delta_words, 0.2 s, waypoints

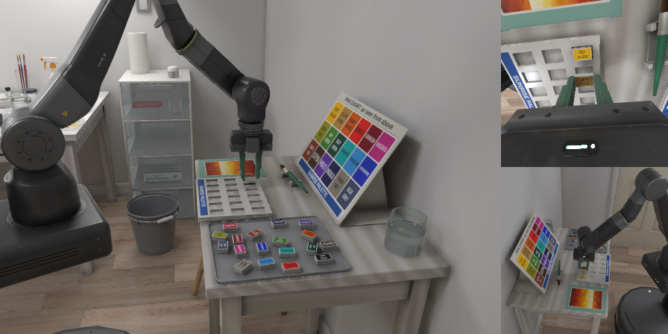R 7 442 1009, 0 100 -1, 99 0 14, 30. Base. Camera 1292, 1 39 92, 100 -2 0

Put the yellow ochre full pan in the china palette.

R down 5 away 3 ccw 1 close 4 B500500500
